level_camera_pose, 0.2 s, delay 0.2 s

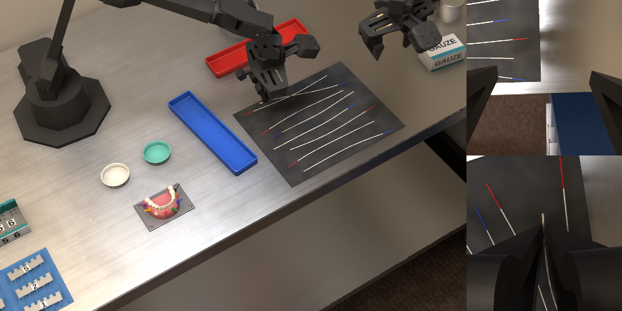R -10 1226 1102, 0 100 0, -32 0 95, 2. L 247 1117 1117, 1 100 6, 89 -4 45, 66. Camera 1282, -5 79 61, 100 7 0
R498806526500600500468500595002 L562779529501600506589496545066

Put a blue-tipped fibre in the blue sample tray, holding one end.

R495786526500600501472499596002
